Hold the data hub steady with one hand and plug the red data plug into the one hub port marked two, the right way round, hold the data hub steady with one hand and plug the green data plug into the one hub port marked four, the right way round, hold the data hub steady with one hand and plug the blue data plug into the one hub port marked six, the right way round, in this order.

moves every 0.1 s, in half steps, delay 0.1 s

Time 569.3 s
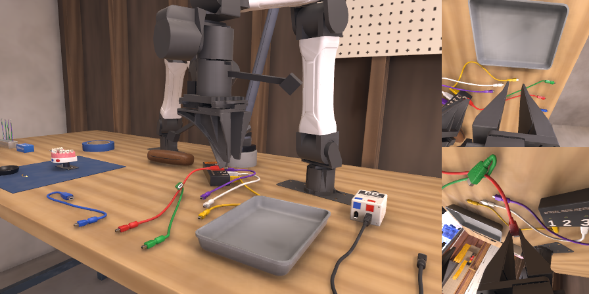C510 R507539419543575450516549586014 L505527376495600503431499428024

R516482561464454487500 L498502612519558517500
R511484561465456485500 L500502613521558517500
R509486560465456485500 L504502614521558517500
R509486560464456487500 L505502613521558517500
R512484559464456487500 L505504611519558517500
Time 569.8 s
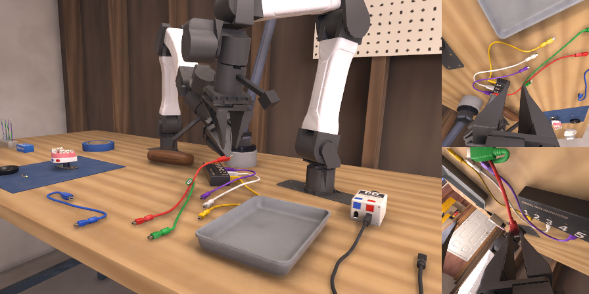C510 R509535435572551453491574567014 L505527407487595528404494474024

R510482563462454486500 L505504613519558517500
R508484564464454487500 L505504611519558517500
R507484566464456487500 L506504609519558517500
R510482565464456487500 L508504610520558515500
R509484567464456487500 L506504613522558516500
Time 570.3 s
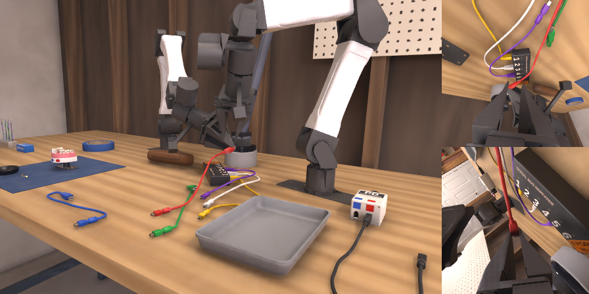C510 R512532451591531472480591536014 L505528435492587548404480521024

R505486561464458487500 L506504609520554515500
R501490544476472490500 L507504575512536512500
R500494520 L506502533505516504500
hold
hold
